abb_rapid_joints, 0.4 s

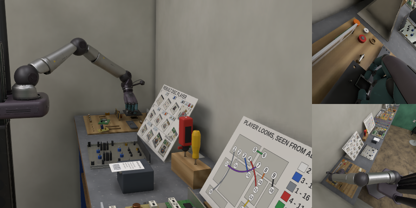R joints -35 67 -16 57 -15 68 118, 635 199 868, 1 11 -99, 12 -99 -11, 13, tips 17 27 107, 18 65 107, 6 45 63, -10 41 57, -22 41 51. Torso joints 719. Base. Camera 225 -1802 1368, 26 94 -21, 96 -26 1
MoveAbsJ [-35.2,66.7,-16.0,57.2,-15.1,67.9,118.2], vmax, fine, tool0;
g_MoveTo 12.9;
Set_thumb [16.6,26.9,107.1];
Set_index [17.7,65.0,107.3];
Set_middle [6.3,44.7,62.7];
Set_ring [-10.3,41.4,56.8];
Set_little [-21.7,41.0,51.1];
Set_torso [719.4];
Set_base [0.0,0.0,0.0];

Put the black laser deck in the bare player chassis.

MoveAbsJ [-34.3,45.2,-16.8,88.4,-26.5,46.9,104.4], vmax, fine, tool0;
g_MoveTo 0.0;
Set_thumb [18.0,37.6,102.2];
Set_index [19.6,54.4,102.3];
Set_middle [6.3,44.8,62.6];
Set_ring [-10.5,41.7,56.6];
Set_little [-21.6,41.9,51.2];
Set_base [-0.1,0.0,0.0];
